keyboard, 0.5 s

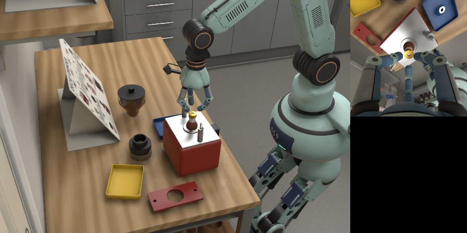R 74 768 1048, -1 100 0, 76 0 65, 29, tips 0 -23 145, 18 11 145, -21 12 145. Base. Camera 1002, 1 61 79, 100 -2 0

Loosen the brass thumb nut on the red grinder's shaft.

> d2 f2 z7 middle -1 1 1
